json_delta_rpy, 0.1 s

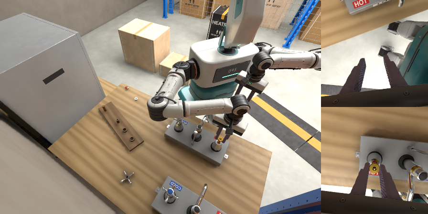R 395 -169 144, 0 0 -100, -81 -59 0, 25. L 260 20 198, 0 0 -100, -89 -45 0, 45. Base. Camera 665 -559 870, -60 19 -78, 33 94 -3

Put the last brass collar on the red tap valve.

{"right": {"position": {"x": 0.0, "y": 0.0, "z": -1.9}, "grip": 0.12}}
